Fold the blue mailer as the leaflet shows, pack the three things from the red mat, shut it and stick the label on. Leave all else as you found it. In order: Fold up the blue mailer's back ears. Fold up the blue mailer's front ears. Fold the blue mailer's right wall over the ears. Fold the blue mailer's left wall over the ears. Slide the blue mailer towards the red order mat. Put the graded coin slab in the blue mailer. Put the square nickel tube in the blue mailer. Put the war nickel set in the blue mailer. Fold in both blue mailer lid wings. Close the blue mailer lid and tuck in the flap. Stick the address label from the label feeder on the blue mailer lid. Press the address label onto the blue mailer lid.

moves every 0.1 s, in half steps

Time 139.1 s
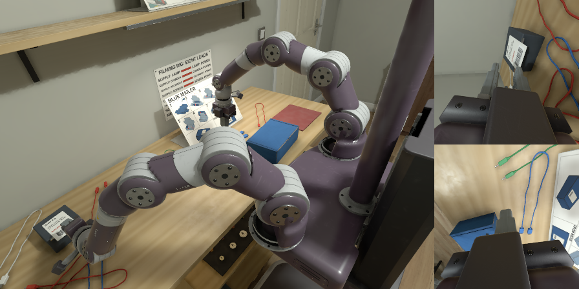C535 R497646483498600502427498568000e543552444 L366653368422532554526595481030e456579338

L490542504513500515500
L484544504513500518500
L482548507513500518500
L476544510511500517500
L469530520510500513500
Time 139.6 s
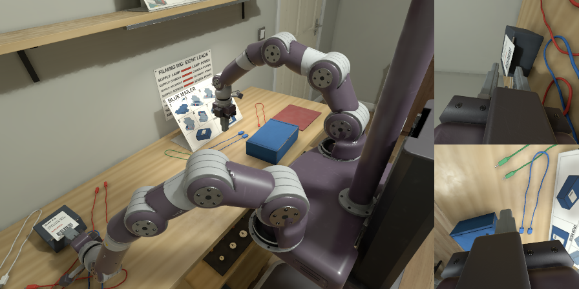C535 R496646483498600502427497568000e543552444 L360665370419514557512599492030e452602338

L463516526506500508500
L468506524
L478500520501498501500
L490496510
hold
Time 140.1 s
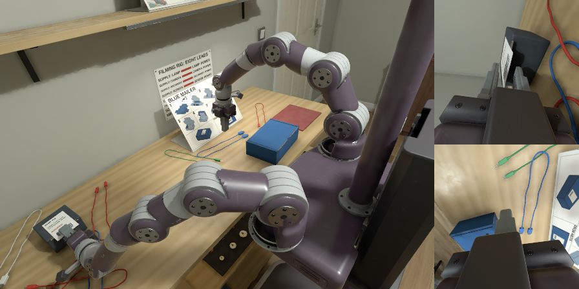C535 R496646483498600502427498568000e543552444 L353667375419511557509599494030e450613341

hold
L503498500499500501470
hold
L501496501
hold
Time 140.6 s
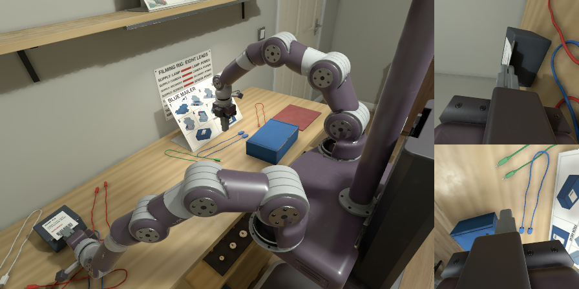C535 R497646483498600502427497568000e543552444 L353666375419510557508599494000e450613341

hold
hold
hold
hold
L503498500500500497500
L506478497497500492500
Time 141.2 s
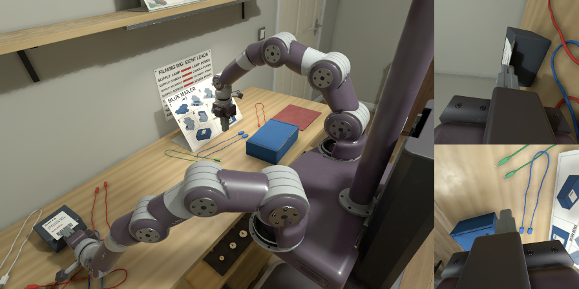C535 R496646483498600502427498568000e543552444 L353666375419510557508599494000e450613341

L510452496493500487500
L516422493490500487500
L525410494490500487500
L545422511491502489500
L568444531494504492500
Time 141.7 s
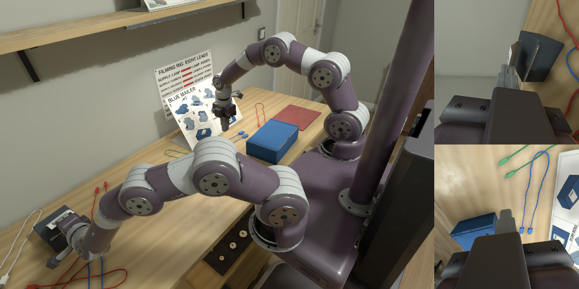C535 R497646483499600502427498568000e543552444 L359649374420524556519597486000e453586341

L582470545
L590488554499504499500
L592494557500506500500
L594494556
L595496554500506500500
